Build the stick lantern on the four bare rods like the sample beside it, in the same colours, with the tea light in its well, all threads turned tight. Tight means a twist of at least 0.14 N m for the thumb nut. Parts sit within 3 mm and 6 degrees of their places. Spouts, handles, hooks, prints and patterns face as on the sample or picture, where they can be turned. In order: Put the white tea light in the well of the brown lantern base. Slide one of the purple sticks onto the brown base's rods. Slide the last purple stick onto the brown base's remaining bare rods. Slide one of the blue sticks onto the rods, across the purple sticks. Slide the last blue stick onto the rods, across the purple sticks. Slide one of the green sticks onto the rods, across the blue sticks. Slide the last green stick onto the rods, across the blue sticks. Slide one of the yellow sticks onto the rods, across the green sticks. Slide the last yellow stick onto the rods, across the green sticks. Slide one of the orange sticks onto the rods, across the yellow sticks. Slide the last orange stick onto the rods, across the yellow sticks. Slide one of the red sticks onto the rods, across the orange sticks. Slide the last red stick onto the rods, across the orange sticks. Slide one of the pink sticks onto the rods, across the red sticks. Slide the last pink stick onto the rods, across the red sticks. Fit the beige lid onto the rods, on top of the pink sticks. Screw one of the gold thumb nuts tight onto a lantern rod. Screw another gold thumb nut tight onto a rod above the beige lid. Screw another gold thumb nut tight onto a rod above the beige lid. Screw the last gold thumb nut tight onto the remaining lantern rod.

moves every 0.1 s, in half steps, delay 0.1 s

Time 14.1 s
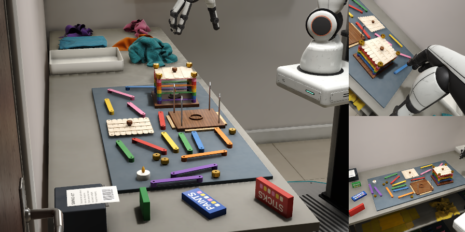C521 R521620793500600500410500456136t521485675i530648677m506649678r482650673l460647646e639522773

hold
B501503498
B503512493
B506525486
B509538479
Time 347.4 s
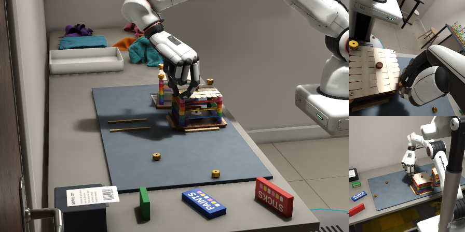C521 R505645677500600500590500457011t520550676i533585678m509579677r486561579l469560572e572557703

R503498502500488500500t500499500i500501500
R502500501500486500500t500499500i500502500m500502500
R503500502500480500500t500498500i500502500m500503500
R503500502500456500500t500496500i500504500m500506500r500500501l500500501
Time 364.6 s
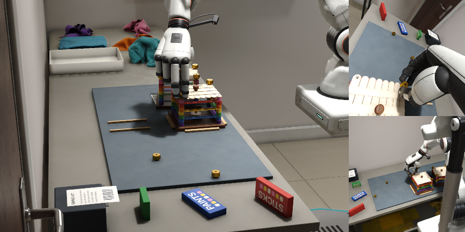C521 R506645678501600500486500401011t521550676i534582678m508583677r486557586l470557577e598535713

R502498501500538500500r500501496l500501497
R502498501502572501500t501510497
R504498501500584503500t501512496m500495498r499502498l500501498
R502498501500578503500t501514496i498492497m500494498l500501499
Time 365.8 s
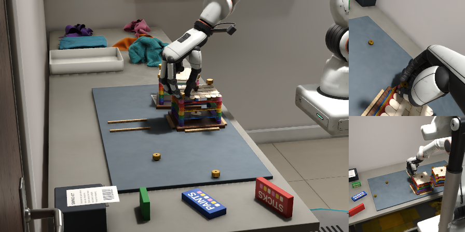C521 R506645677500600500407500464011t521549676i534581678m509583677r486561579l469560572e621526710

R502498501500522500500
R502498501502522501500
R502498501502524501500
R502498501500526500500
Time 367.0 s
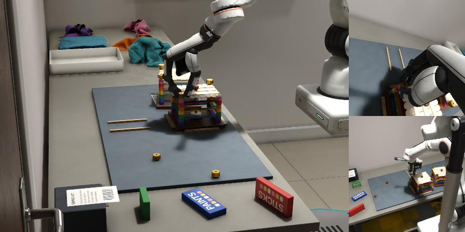C521 R505644677499600499413500550011t521549676i534581678m509582677r486561579l469560572e618527703

R500500500501600498500
R500500500502600497500
R499502502501604496500
R500502503500608497500
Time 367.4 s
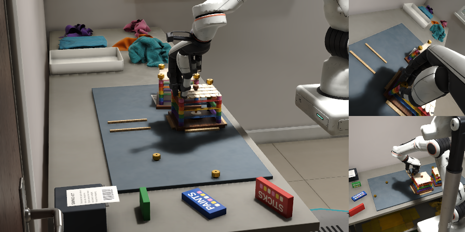C521 R505644677498600500469500595011t520549676i534580678m509583677r486561579l469560572e603535693

R500502503500608497500
R502502501498610496500t504516495
R502502501497610498500
R502502504497610498500
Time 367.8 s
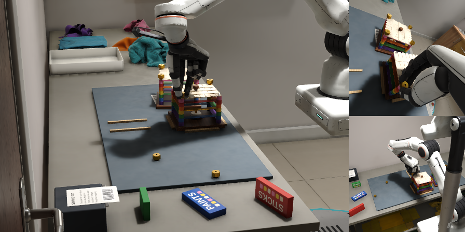C521 R505644677499600501548499587011t520549676i534580678m509583678r486561579l469560572e584550687

R502500504496610499500
R502500504496608499500
R502500504496600499500
R502498504496588499500
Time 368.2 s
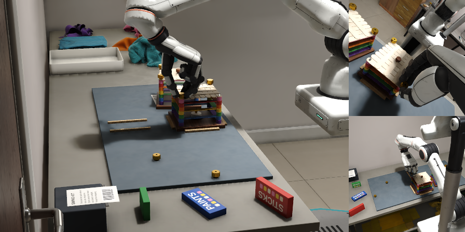C521 R505645677499600502597500524011t520549676i534580678m509583678r486561579l469560572e572561693

R502498504494580501500t506516495
R502498501494574501500
R502496501494550501500t512516496i498494498m499489497
R500496500t508514496i498497498m499489496
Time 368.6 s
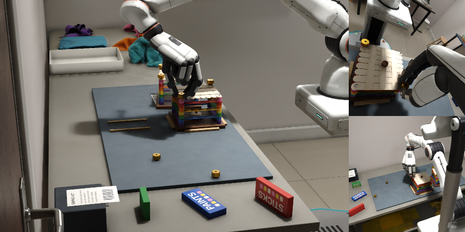C521 R505645678501600502593500464011t518550675i534577677m509586678r486561579l469560572e572559702

Rt508515496m499487496
Rm499486495
Ri499496499
R500498500499502502500
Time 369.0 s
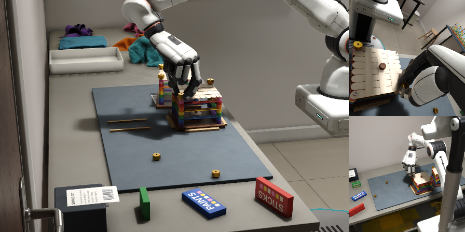C521 R506645678501600501590500457011t520550676i533578677m509586679r486561579l469560572e573557703

hold
hold
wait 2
R500498497499496502500t504509498i499498499m500493497
R500498497499492502500t500501500i500499500m500499500
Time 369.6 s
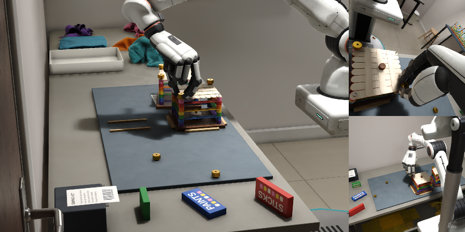C521 R506645678500600500590500457011t520550676i533578677m509586679r486561579l469560572e573557703

R500500497500492500500t500499500i500501500m500501500
R500500497500490500500t500499500i500502500m500501500
R500500497499486502500t500498500i500502500m500502500
R500498497499480502500t500497500i500502500m500502500
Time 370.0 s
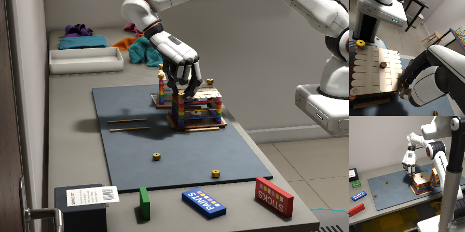C521 R505645678500600501593500464016t520548676i533581677m509588679r486561579l469560572e572558702

R501498498500456500500t501495500i500507500m500503499r500498503l500499502
R501500498500430500500t501497500i500508500r500497509l501497507
R501500498500414500500i500508500m500501499r500499507l500498505
R503500500501406498500i500503500m499499499r500499504l501498508
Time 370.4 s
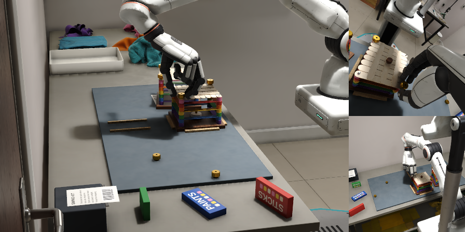C521 R505645677499600500600501501025t521543676i534589678m509591678r486558585l469557576e571560698

R504498498503396500500r500500503l501499506
R504498498503388500500i500499500
R503498500503382500500r500500503
R503498502503384500500r500500503l500500502
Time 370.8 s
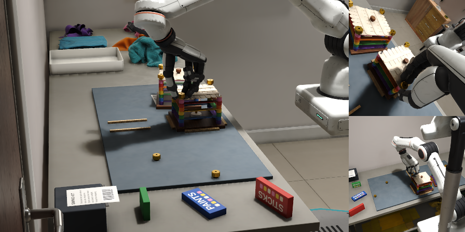C521 R505645677500600499570501571025t521543676i534590678m509590678r486558589l470556583e577556689

R504498501502386501500r500500503
R503498500502388501500r500500503
R503498500502392501500r500499502
R504498501500394500500i500500501
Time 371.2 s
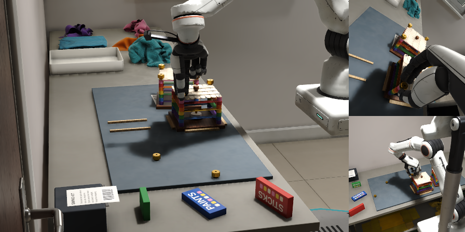C521 R505645677500600500494500600025t521543676i534590678m509590678r486558593l469556585e594541689

R503498502500398500500
R503496502502400501500
R505496504500400503500
R506498502499402502500
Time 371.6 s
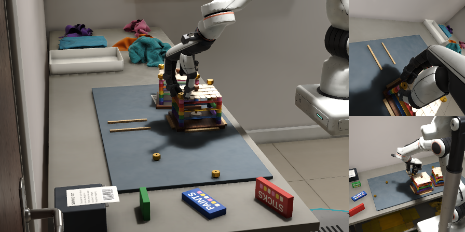C521 R505645677501600501427500568025t521543676i534590679m508589677r486557594l469556585e611530698

R505496504499412502500
R503496502499428502500
R502498504497442500500
R502498504497452500500
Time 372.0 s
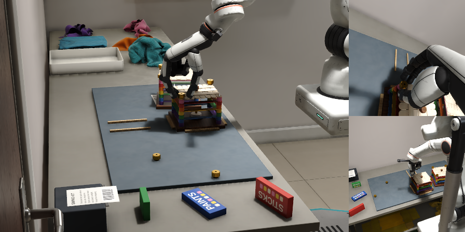C521 R506645677501600501401501515025t521543676i534590679m508589677r486557594l469556585e622526706

R499496504498462503500
R500496503499468502500
R500498503499472502500
R499498502499474502500
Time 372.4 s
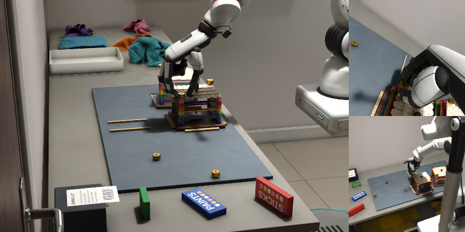C521 R506645677500600501401500487025t521543676i534590679m508589677r486557594l469556585e623526709

R500498503500476500500
R500498503498476499500
R502500501498476499500
R502500501499474502500
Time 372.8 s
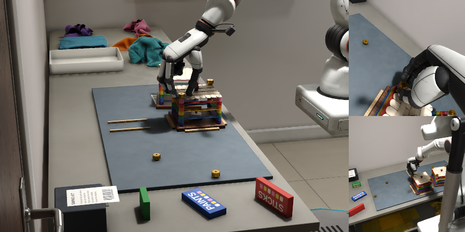C521 R506645678500600501405501469025t521543676i534590679m508589677r486557594l469556585e622526710

R502498501499470502500
R500496503498464499500
R499496502498460499500
R499498502498454499500
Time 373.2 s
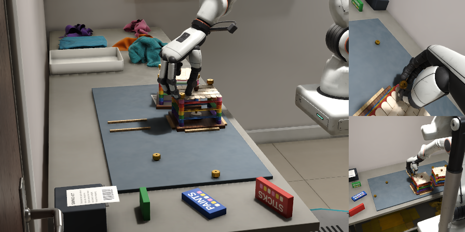C521 R506644678500600501415501447025t521543676i534590679m508589677r486557594l469556585e619526711

R502498501500446500500
R502500501498434499500
R500500503498432499500
R499500504498458499500
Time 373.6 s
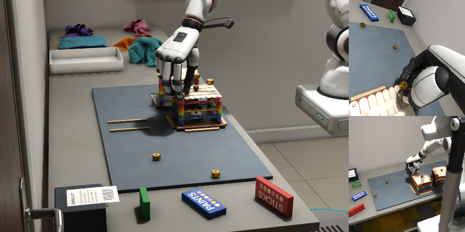C521 R505644677500600501446501416025t521543676i534590679m508589677r486557594l469556585e611529712

R503500502498486499500
hold
hold
R504498501500504500500t500502500i500495499m500498500
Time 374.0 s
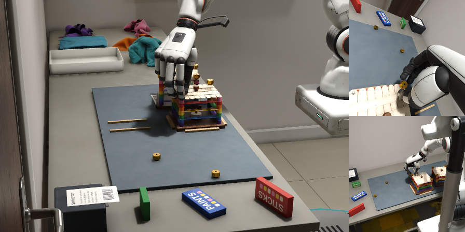C521 R505645678500600500457500410025t521543676i534590679m508589677r486557594l469556585e606531713

R507498498500508500500t500504500i500493499m500496500
R507498498500508500500
R506498499500508500500t500504500i500496500m500496500
R504498501500508500500t500503500i500496500m500501500
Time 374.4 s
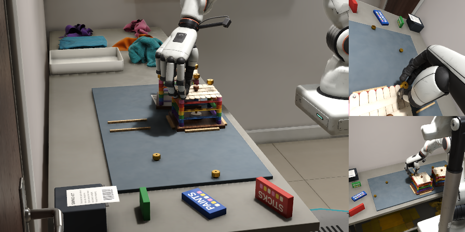C521 R506645677500600500452500412017t521547676i534583678m508586678r486557594l469556585e608530712

R503498500500508500500t500503500i500496500
R502500501500510500500t500499500i500501500m500499500
R502500501500518500500t501505498i499499499m500495499r500500499l501500498
R503498500500534500500t501509497i499497498m500494498r500500496l501500496
